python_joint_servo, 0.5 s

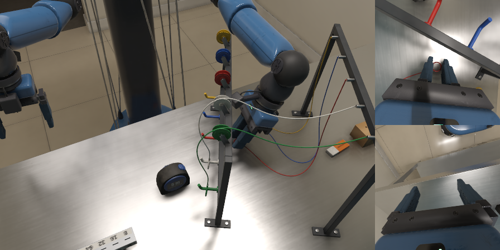R joints 27 -8 122 0 -109 -27, 356 -358 94, 8 -5 -100, 0 100 -5, 94. L joints -2 15 79 24 -96 86, 521 110 29, -4 -40 -91, -99 14 -2, 24. Torso joints 772. Base. Camera 938 -180 659, -61 23 -76, 36 93 0
right.servo_j([0.474, -0.145, 2.133, -0.005, -1.897, -0.477])
right.gripper.move(0.094)
left.servo_j([-0.033, 0.263, 1.385, 0.420, -1.668, 1.496])
left.gripper.move(0.024)
torso.move(0.772)
base.move(0.000, 0.000, 0.000)

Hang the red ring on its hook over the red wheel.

right.servo_j([0.474, -0.144, 2.132, -0.005, -1.896, -0.477])
left.servo_j([0.029, 0.235, 1.749, 0.476, -1.783, 1.802])
left.gripper.move(0.016)
